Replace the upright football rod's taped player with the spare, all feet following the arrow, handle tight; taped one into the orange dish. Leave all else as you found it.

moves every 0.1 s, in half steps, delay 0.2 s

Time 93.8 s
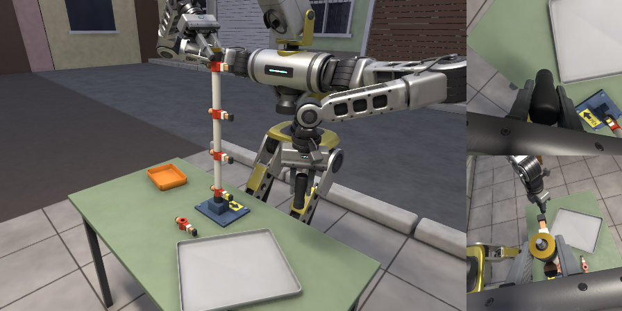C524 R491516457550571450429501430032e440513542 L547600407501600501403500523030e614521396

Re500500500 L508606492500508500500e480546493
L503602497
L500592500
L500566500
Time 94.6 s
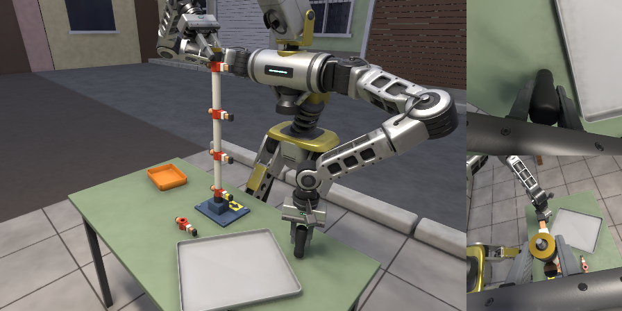C524 R491516457550571450429501430032e440513542 L550637405501600501405500531030e607539393

hold
hold
L500500500
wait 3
R500480500 L500500500500500500527
R500462502
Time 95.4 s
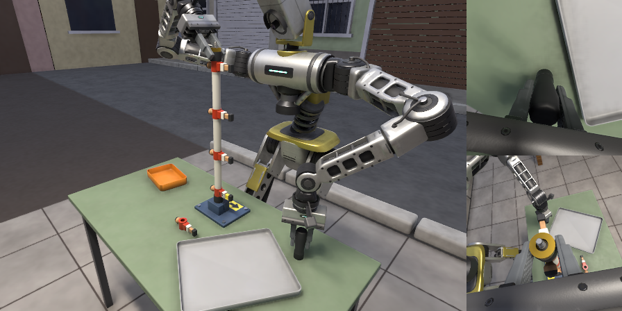C524 R491516457550571450429501430032e440513542 L550638405500600500405500531031e606540393

R500444502 L500500500
R500440502
R499434502
R495438505 L500496500
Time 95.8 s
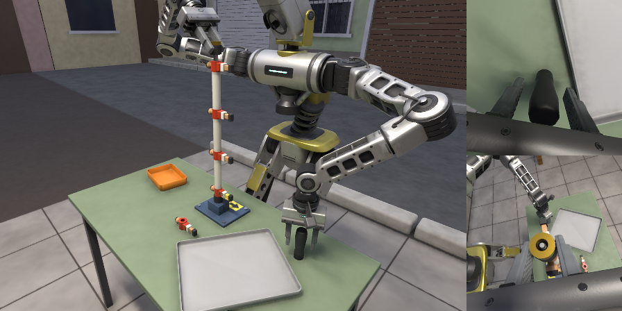C524 R491510457550571451429501430032e441510540 L550638405501600500405500531058e606540393

R481454517 L500478500
R467468533 L500450500
R447486554 L500422502
R434508568 L499404502500502502492
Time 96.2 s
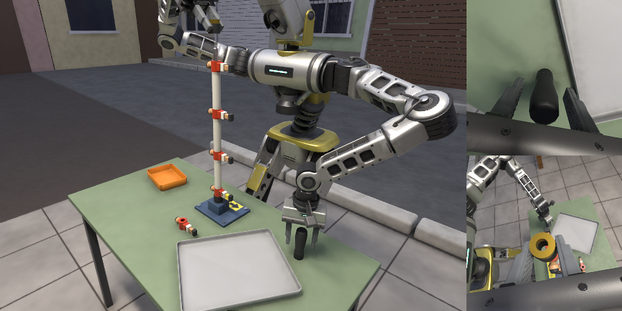C524 R489497458550571450429501430032e443504538 L550636405500600500405500531058e607539394

R434532566e491536572 L489406507499512506500
R443556555500500502500 L481420513497524511500
R463580536 L473434517497532513500e518476506
R483596516 L472440519497534515500
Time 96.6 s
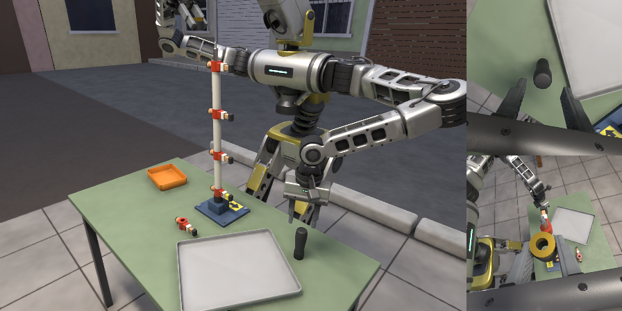C524 R476498472550570449429501430032e441510551 L549617405498600500406498535050e615533396

R495604505 L472442519496534516500
R499606502 L474444519496534516500
R499604502 L472444519498536517500
R498604500 L472442519498536517500
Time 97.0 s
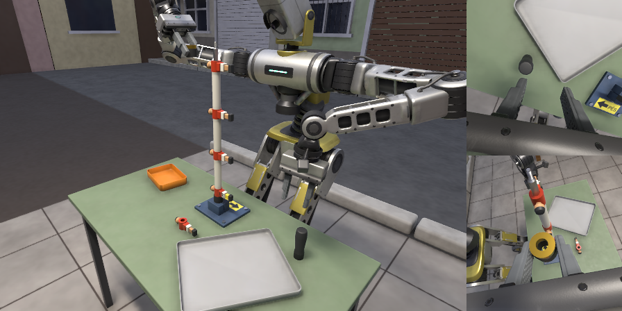C524 R471518477550571450429500430032e440521563 L543603409486599499418489557050e619529397

R498604500 L472442521496534516500
R499604502e511524536 L472442521496534516500
R497604503 L472442521498534517500
R497604503 L472442521498534517500
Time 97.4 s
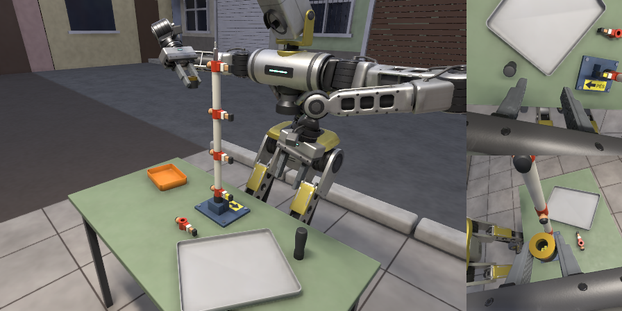C524 R471542477550571450429500430032e442530571 L537590414474597501439482577050e621527398

R499604502 L472442521496534516500
R498604500 L474442521496534516500
R498604500 L474444521498534517500e496484501
R499604502 L472442521498534517500e494482499
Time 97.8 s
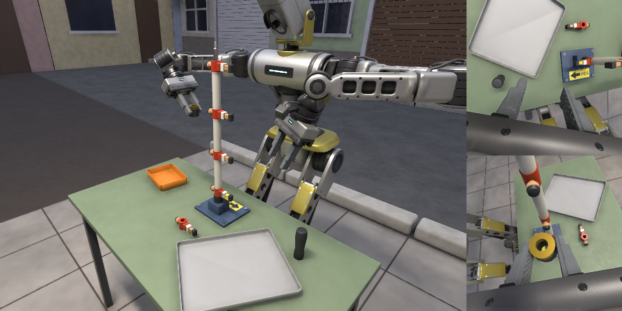C524 R470565477550571450429500430032e445535577 L531577419463593507463479591050e621524398

R497604503 L473442523496534517500e491486498
R497604503 L474442521496534516500e489486497
R498602500 L474442521497534515500
R498604500 L475442523498534517500
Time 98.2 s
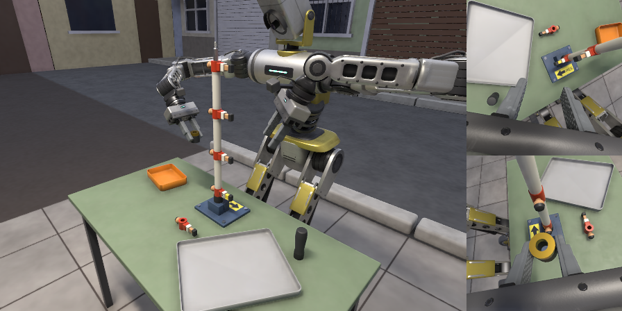C524 R470588478550571450429500430032e446541577 L525564423455588515491479597050e620521398

R499604502 L475442523498534517500
R499604502e501534477 L477440522496534516500
R498604500 L477440522496534516500
R500602500 L475442523496534517500
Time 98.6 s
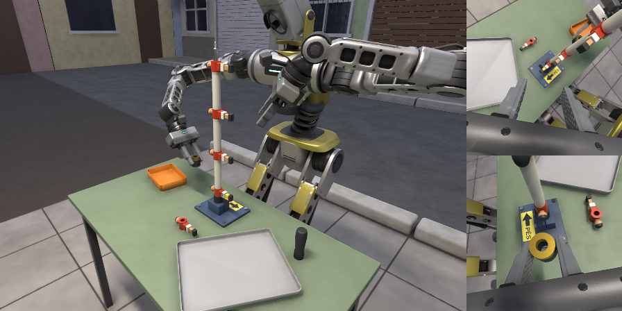C524 R470612478550571450429500430032e446549574 L519551428450582526519481596050e616518397

R500596500 L475442523498534517500
R498584500 L477442522498534517500
R500558500 L477442522496534517500
R500534500 L476444527496534516500
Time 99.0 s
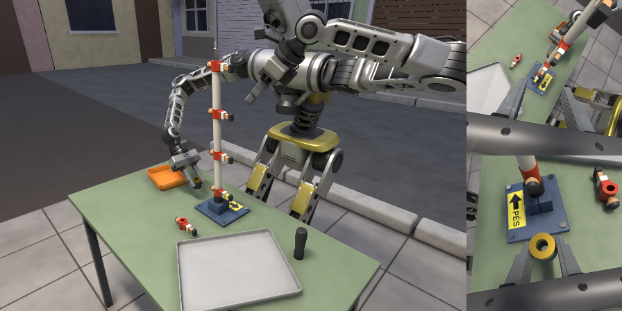C524 R470634478550571450429500430032e447559568 L514538433448577537546488588050e610515396

R498522500 L461452541497528513500e444474497
R500516500 L445462555498522511500e430466501
R500508500 L437478563499512506500
L441494560
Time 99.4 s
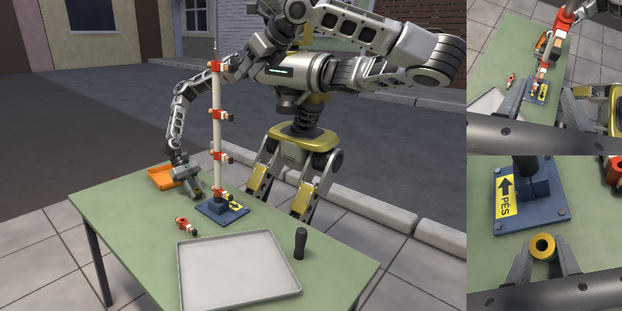C524 R470644478550571450429500430032e449564565 L507526440450572548567497575050e600511394

L456500546
L470500530
L487500514
hold
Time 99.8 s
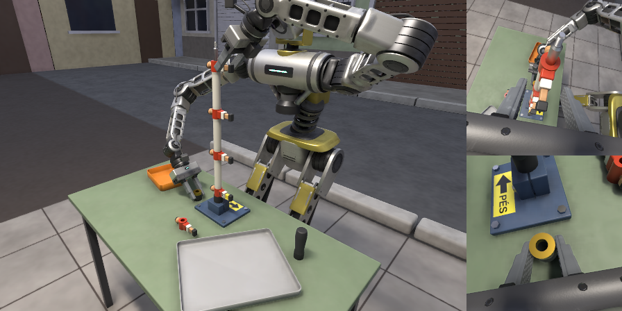C524 R470645478550571450429500430032e449565564 L495523452451571550571499571050e585505396

L500500500
L500500500500500500464
hold
hold
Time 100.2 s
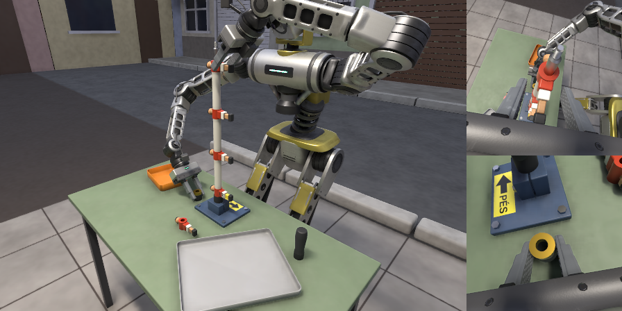C524 R470645478550571450429500430032e449565564 L493523454450571550571499571050e583504396

hold
hold
L500500500500500500494
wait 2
R500500500500500500528 L500484500
L500464500
L500442500
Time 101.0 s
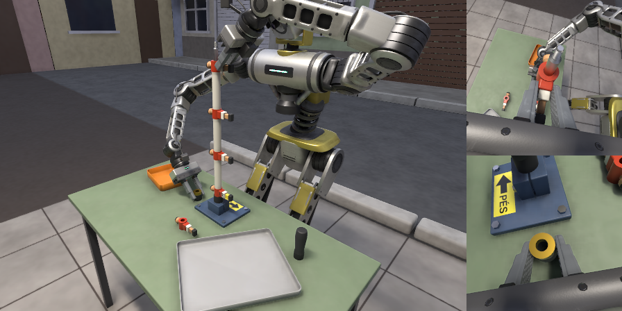C524 R470645478550571450429500430032e449565564 L493523454450571550571499571018e583504396

L500426500
L502422500e493462520
R500496500 L499424496
R500478500 L493438471
